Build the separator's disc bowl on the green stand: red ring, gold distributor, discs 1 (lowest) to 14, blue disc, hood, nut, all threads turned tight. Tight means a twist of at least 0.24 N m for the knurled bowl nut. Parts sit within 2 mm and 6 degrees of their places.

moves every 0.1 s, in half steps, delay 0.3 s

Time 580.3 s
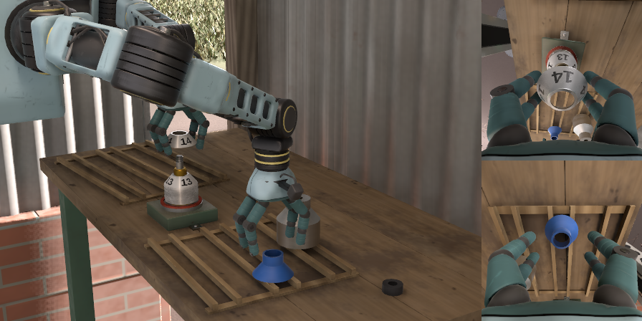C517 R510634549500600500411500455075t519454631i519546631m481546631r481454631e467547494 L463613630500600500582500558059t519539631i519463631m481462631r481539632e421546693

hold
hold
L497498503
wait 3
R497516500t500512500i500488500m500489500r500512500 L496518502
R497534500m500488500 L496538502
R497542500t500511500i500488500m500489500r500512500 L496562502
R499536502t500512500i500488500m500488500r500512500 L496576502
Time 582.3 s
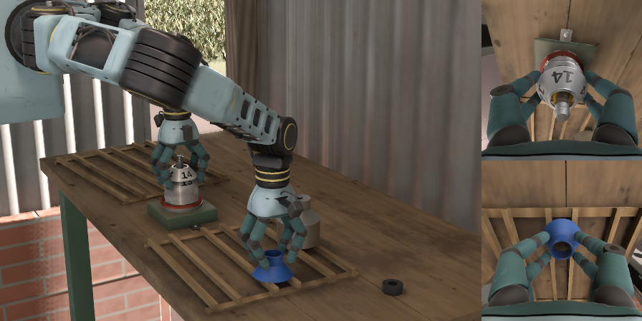C517 R510641549500600500411500455034t519475631i519525631m481525631r481475631e469548496 L463631630500600500582500558059t519539631i519463631m481462631r481539632e421555691

Rt500506500i500494500m500494500r500510501 Li500501500
Rr500510500 Li500501500r500501500
Rt500506500i500494500m500493500r500506500 Lt500502500i500498500m500498500r500502500
Rt500506500i500494500m500494500r500504500 Lt500505500i500495500m500495500r500505500
Rt500503499i500495499m500495499r500505499 Lt500508500i500490500m500492500r500507500
Rt500506498i500490497m500490497r500510497 Lt500506500i500492500
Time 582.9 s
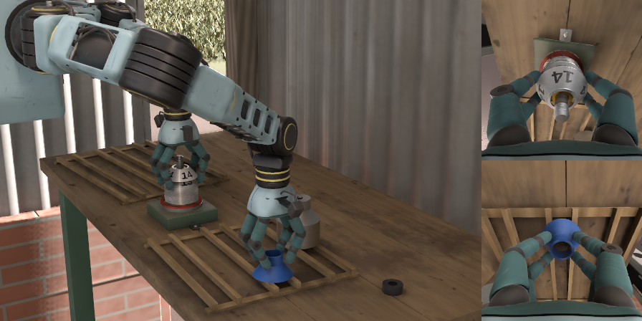C517 R510641549500600500411500455027t519479631i519522632m481521632r481481632e469548496 L463632630500600500582500558059t519539631i519463631m481462631r481539632e421555691

Rt500506498i500490496m500490496r500511496 Lt500503500
hold
R495486503 L491492508
R491462511t500505498 L482478522
R475442539 L462468549
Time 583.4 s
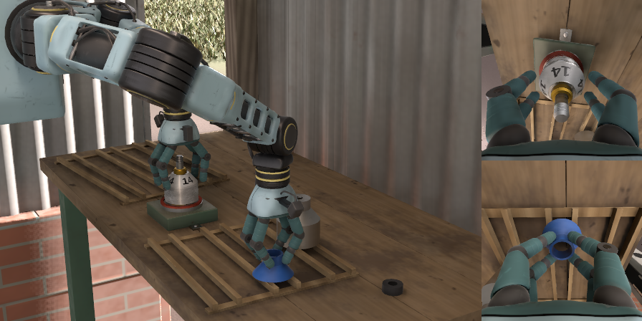C517 R510641549500600500411500455015t519484631i519516631m481515631r481486631e469548496 L463631630500600500582500558076t519546631i519454631m481455631r481546632e421555691

R454430578 L440464583
R433430613e537484533 L423464613e405466590
R419432636e552480556 L414466629e384464594
R413434646 L414466636e370462585
R411436649 L415464638
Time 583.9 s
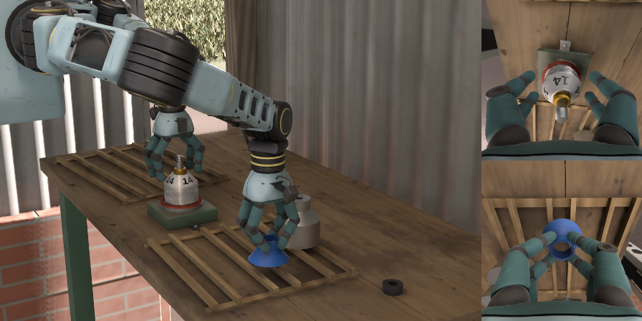C517 R507634554500600500411500455015t519485630i519516631m481515631r481486631e469547496 L458627637501600500582499558076t519546631i519454631m481455631r481546632e416552698

R411436649 L418462637
R411436649 L418462637
R409436651 L417464639
R409436651e546472652 L418464640
R408440652e532472659 L424468627
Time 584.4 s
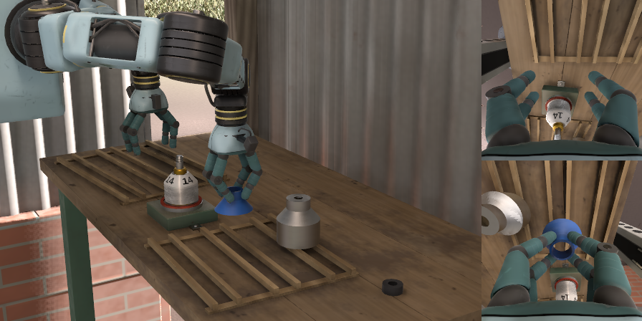C517 R491621583501600500411500455015t519485630i519516631m481515631r481486631e481543511 L442620664501600499582499558076t519546631i519454631m481454631r481546632e388545715

R408446652e516476669 L439474603
R414462642e502486657 L456482570
R428482619e493496631 L475488539
R447496583e488500596
R470500546e492504550
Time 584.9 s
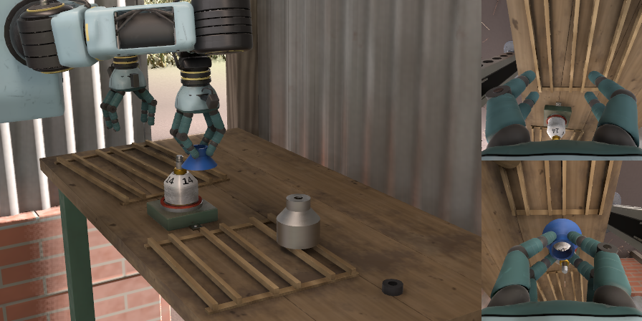C517 R473608614501600499411500455015t519485630i519516631m481515631r481486631e490538541 L427614690501600499582500558076t519546631i519454631m481454631r481546632e357544718

Re496502520
R496500505
L498498496
hold
hold
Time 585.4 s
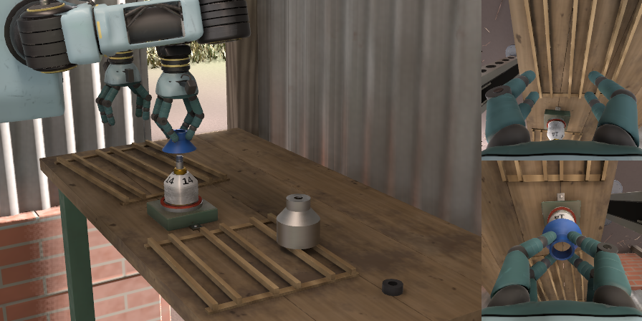C517 R463606630500600499411500455015t519485630i519516631m481515631r481486631e488537560 L424612695500600499582500558076t519546631i519454631m481454631r481546632e352544717

hold
hold
hold
R499500494 L501498496
R501500493 L502498494
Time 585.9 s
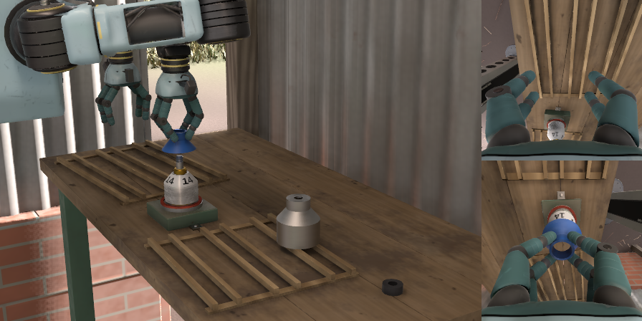C517 R463606631500600500411500455015t519485630i519516631m481515631r481486631e488538560 L424612695500600500582500558076t519546631i519454631m481454631r481546632e352544717

R501500493
hold
L499498494
hold
Rt500504499r500510496
hold
R500512497
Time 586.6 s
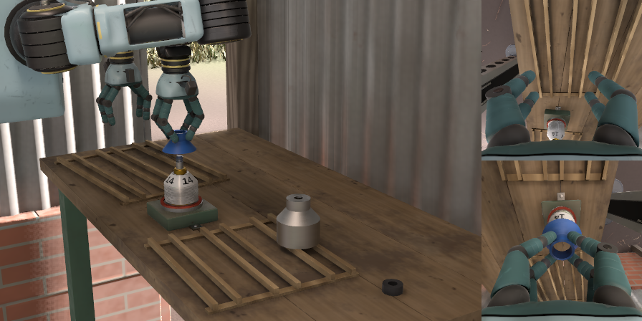C517 R463607630500600500411500455015t519485630i519516631m481515631r481486631e489538559 L424612694500600500582500558076t519546631i519454631m481454631r481546632e352544717

R500534497504500501500
R500554497
R498568496
R499568494
R498558496
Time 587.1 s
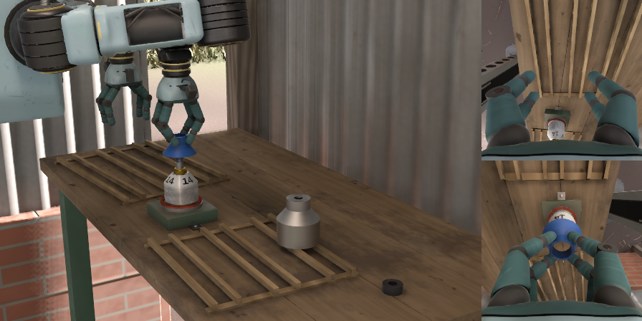C517 R463610630500600501411500455015t519485631i519516631m481515631r481486631e489539559 L424612694500600500582500558076t519546631i519454631m481454631r481546632e352544717

R500544497
R498534499
R500522497
hold
hold
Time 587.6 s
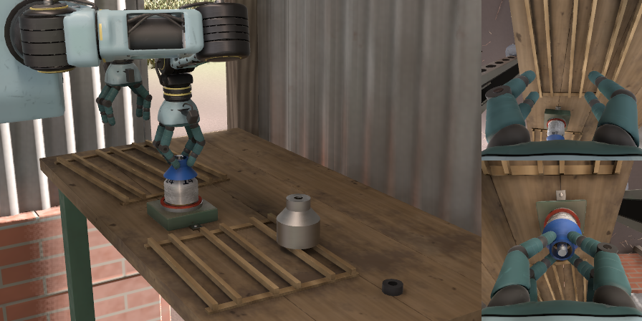C517 R463622630499600502411500455015t519485631i519516631m481515631r481486631e489545560 L424612694500600500582500558076t519546631i519454631m481454631r481546632e352544717

hold
hold
R500502497t500502499i500496499m500496499r500505498
Rt500499500i500501500m500499500r500501500
Rt500498500i500502500m500502500r500498500
R501494496t500496500i500504500m500504500r500496500
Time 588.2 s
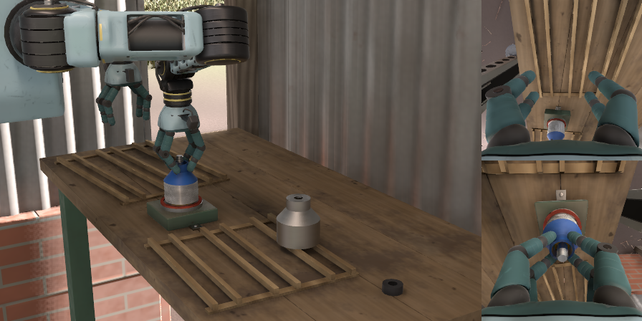C517 R463624630499600502411500455015t519485630i519516631m481515631r481486631e489546561 L424612694500600500582500558076t519546631i519454631m481454631r481546632e352544717

R503476490t500489500i500510500m500511500r500488500
R509456476t500478500i500523499m500525499r500474499
R527448442t500470500i500531500m500533499r500467500
R549452406t500475500i500525500m500526500r500474500
R578468383
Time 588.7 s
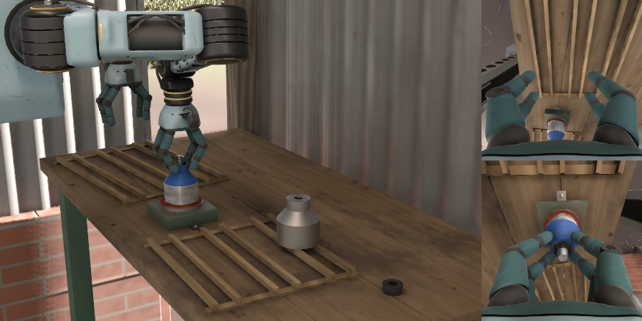C517 R464622630500600502411500455031t519476631i519523631m481523631r481478631e489546560 L424612694500600500582500558076t519546631i519454631m481454631r481546632e352544717

R604484381m500506500e494484363
R626500388e485492379
R641510401497500500500
R649516410i500501500
R654520414496500499500
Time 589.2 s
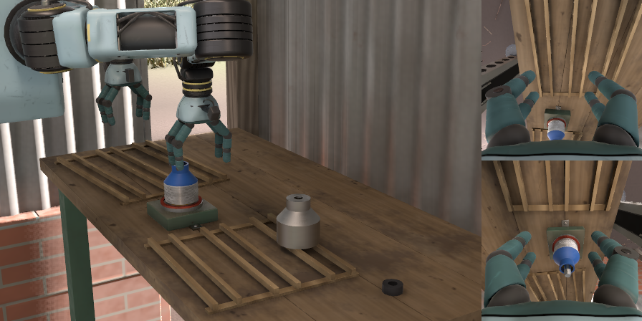C517 R477615611499600502411501455088t519448631i519551631m481552631r481448631e490541540 L424612694500600500582500558076t519546631i519454631m481454631r481546632e352544717

R655520413
R651522414497500497500 L498500499
R628526427
R598528444
R560522464
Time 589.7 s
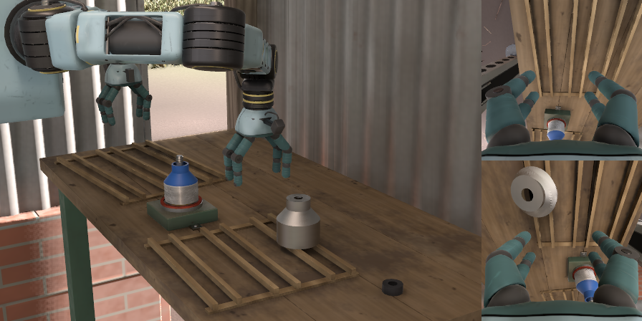C517 R508618594499600501411499455089t519447631i519552631m481552631r481448631e487542524 L425612694500600500582500558076t519546631i519454631m481454631r481546632e352544717

hold
hold
hold
R500500497
hold
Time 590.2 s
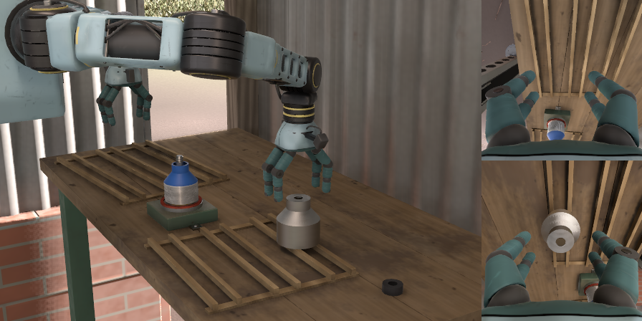C517 R523623585499600500411499455089t519447631i519552631m481552631r481448631e486545522 L425612694500600500582500558076t519546631i519454631m481454631r481546632e352544717

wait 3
R497498500
hold
hold
R497522500
R497548500e504512514
R497572500e508522525
R499580502
R498570499
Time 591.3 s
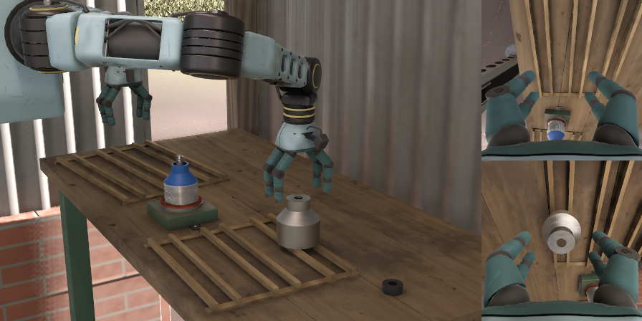C517 R524623585500600500411500455089t519447631i519552631m481552631r481448631e486545522 L425612694500600500582500558076t519546631i519454631m481454631r481546632e352544717

R498552499
R497530497
hold
hold
hold
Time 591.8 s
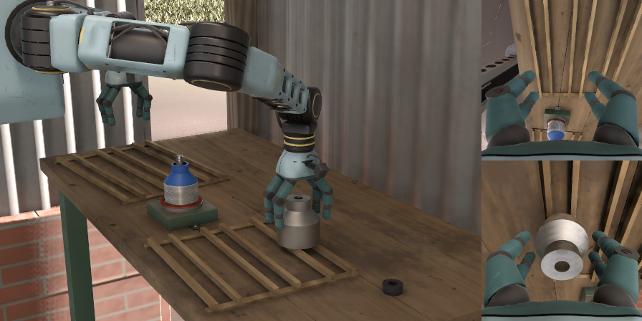C517 R524637586499600500411499455089t519447631i519552631m481552631r481448631e487550526 L425612694500600500582500558076t519546631i519454631m481454631r481546632e352544717

hold
Rt500506500i500495500m500491500r500504500
hold
Rt500505500m500496500r500504500
Rt500505500i500495500m500496500r500504500
Ri500495500r500504500
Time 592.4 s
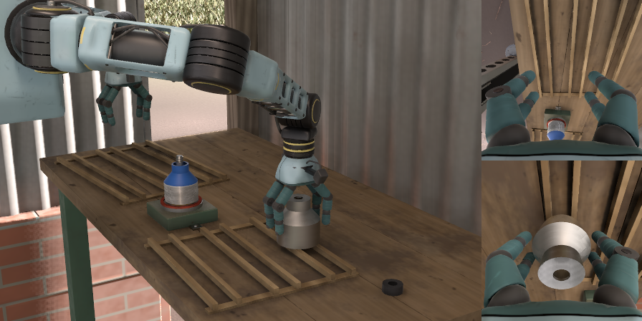C517 R524639586500600500411500455084t519450631i519550631m481549631r481449631e487551527 L425612694500600500582500558076t519546631i519454631m481454631r481546632e352544717

Rt500501500r500504500
Rt500502500i500498500m500498500r500502500
Rt500506500i500493500m500492500r500507500
Rt500510500i500487500m500487500r500512500
hold
R496486502
R489462507
R465438523
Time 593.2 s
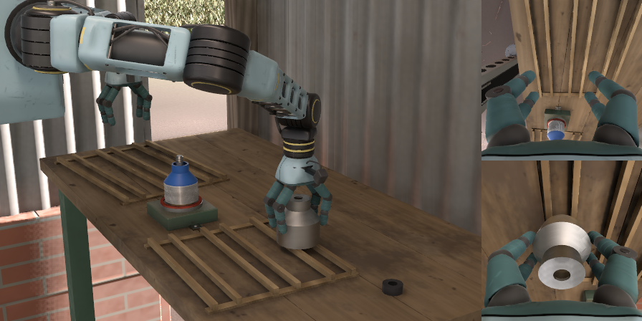C517 R524639586500600500411500455073t519456631i519545631m481544631r481455631e487551527 L425612694500600500582500558076t519546631i519454631m481454631r481546632e352544717

R432422548
R402414569
R380412585
R371414593e512464546
R367416595e513462560
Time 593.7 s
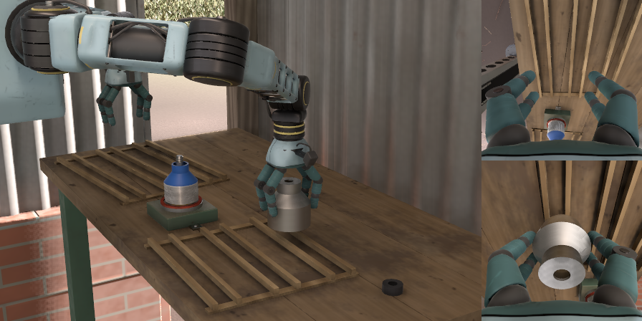C517 R517630590500600500411500455073t519456631i519544631m481544631r481455631e487547525 L425612694500600500582500558076t519546631i519454631m481454631r481546632e352544717

R367416595
R366416594
R363428597
R359444599
R368466594
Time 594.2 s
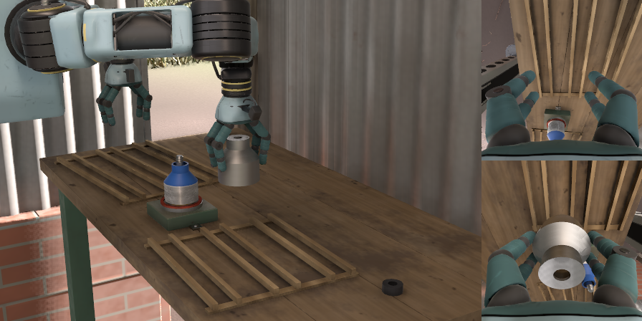C517 R492613609501600500411501455073t519456631i519544631m481544631r481455631e489540533 L425612694500600500582500558076t519546631i519454631m481454631r481546632e352544717

R387486578
R417498556
R452502530502500501500
hold
hold
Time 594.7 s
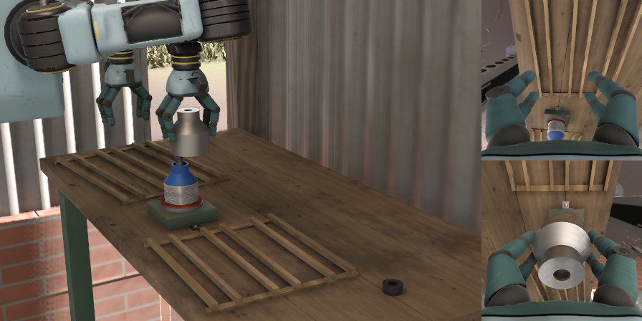C517 R467604628501600500411500455073t519456631i519544631m481544631r481455631e489536554 L424612694500600500582500558076t519546631i519454631m481454631r481546632e352544717

hold
R497498497
hold
hold
hold
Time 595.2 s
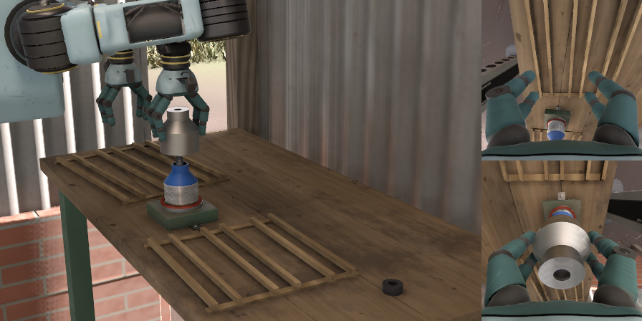C517 R463605631500600500411500455073t519456631i519544631m481544631r481455631e488536560 L425612694500600500582500558076t519546631i519454631m481454631r481546632e352544717

hold
hold
R501498496
hold
hold
R498498496
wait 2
R498518496
R499540494e499510507
R499568494e501526508
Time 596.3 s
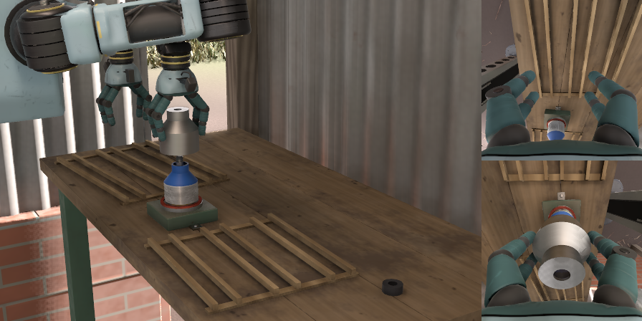C517 R463605630500600500411500455073t519456631i519544631m481544631r481455631e488536559 L424612694500600500582500558076t519546631i519454631m481454631r481546632e352544717

R500584497e500536513
R500590497
R498586496
R498572496
R498558496
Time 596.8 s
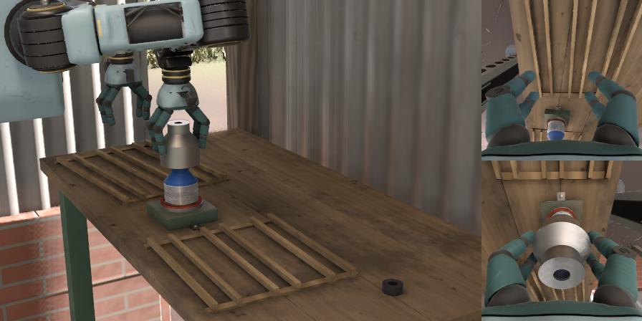C517 R463614630500600500411500455073t519456631i519544631m481544631r481455631e488540561 L424612694500600500582500558076t519546631i519454631m481454631r481546632e352544717

R500542497
R500532497
R500526497
R500522497
hold
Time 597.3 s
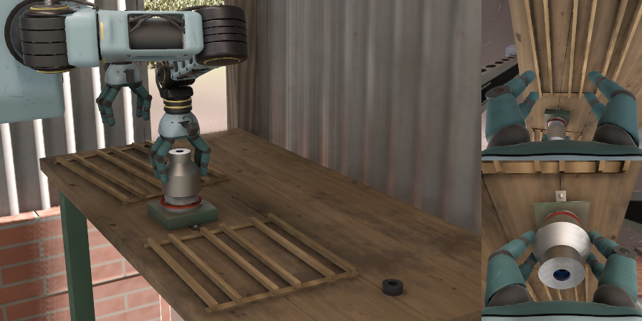C517 R463629630500600500411500455073t519456631i519544631m481544631r481455631e488547563 L424612694500600500582500558076t519546631i519454631m481454631r481546632e352544717

R498508496
hold
hold
hold
R500500497t499506500i500491500m500491500r500508500
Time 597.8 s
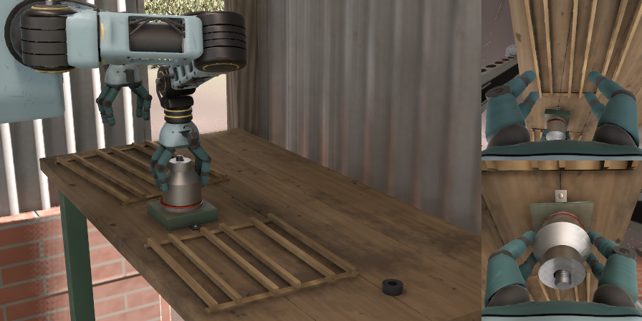C517 R463633630500600500411500455073t519456631i519544631m481544631r481455631e488549563 L424612694500600500582500558076t519546631i519454631m481454631r481546632e352544717

Rt500502500i500497500m500497500r500503500
Rt500499500i500501500m500501500r500499500
R501496496t500497500i500503500m500503500r500497500
R505478488t500495500i500505500m500505500r500495500
R513462472t500488500i500511500m500512500r500488500
R531454435t500491500i500509500m500509500r500491500
R550458399
R571472372i500502500m500501500e508470361
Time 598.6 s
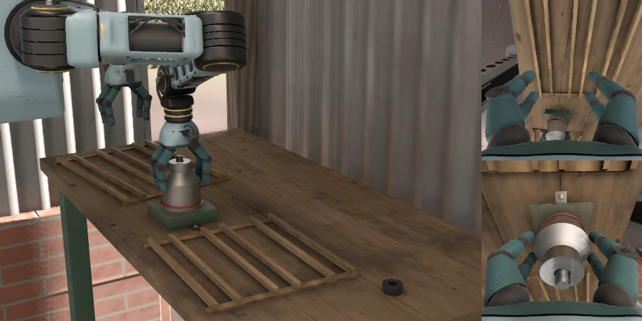C517 R464632629500600500411500455081t519451631i519549631m481549631r481451631e488549563 L424612694500600500582500558076t519546631i519454631m481454631r481546632e352544717

R588488362500502500500e497476350
R599502361e483488357
R605510363497504500500e474494362
R611516366497504500500e465500378
R612518364
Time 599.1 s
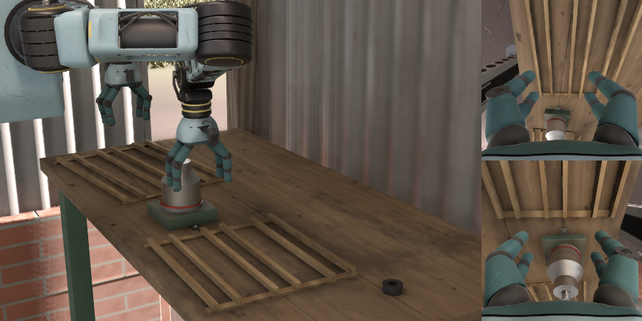C517 R476625609500600501411501455096t519444631i519556631m481556631r481444631e490543541 L425612694500600500582500558076t519546631i519454631m481454631r481546632e352544717

R613520365498504499500
R612520364498504499500
R613518365498504499500
R612518364498504499500
R613518365498504499500
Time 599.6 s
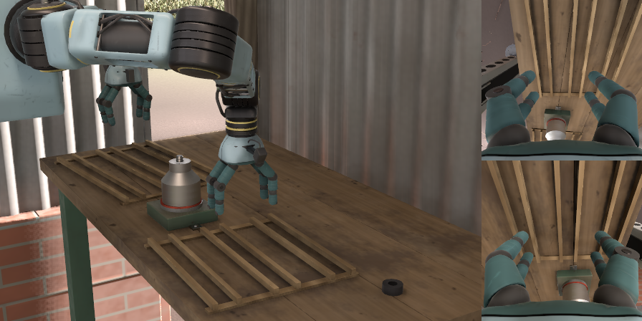C517 R499629582500600501410500457096t519444631i519556631m481556631r481444631e483543515 L425612694500600500582500558076t519546631i519454631m481454631r481546632e352543717

R613518365498504499500
R613520365498504499500
R613520365497504497500e505504504
R613518365498504496500
R611516368
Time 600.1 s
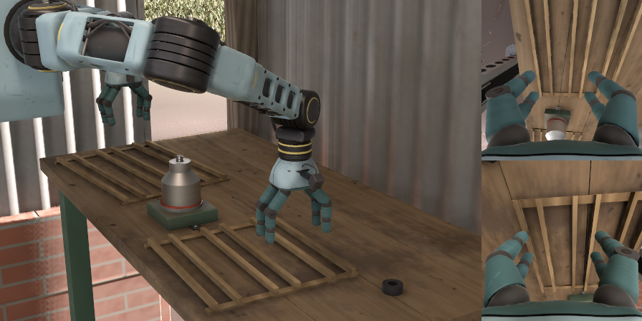C517 R522632556499600501408499460096t519444631i519556631m481556631r481444631e476545504 L425612694500600500582500558076t519546631i519454631m481454631r481546632e352543717

R596512387
R572510412
R544504446
R523502472
hold
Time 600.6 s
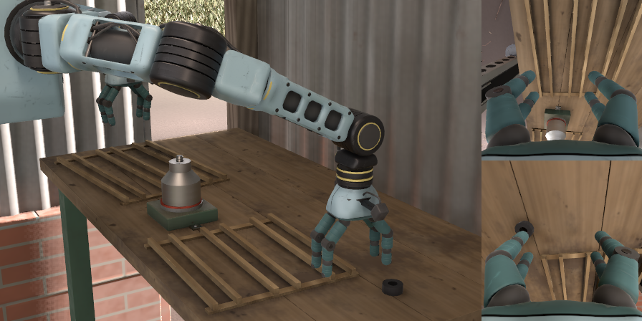C517 R544636531499600501408500462096t519444631i519556631m481556631r481444631e478547507 L425612694500600500582500558076t519546631i519454631m481454631r481546632e352544717

hold
R498498499
hold
hold
hold
hold
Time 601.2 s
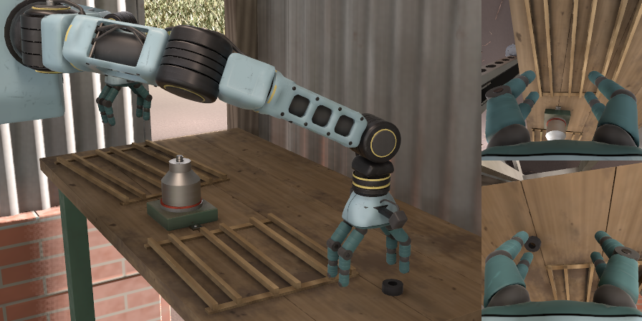C517 R548637526501600500408501462096t519444631i519556631m481556631r481444631e480549510 L425612694500600500582500558076t519546631i519454631m481454631r481546632e352544717

R496498502
hold
R497498503
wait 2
R497498500
hold
B503498505
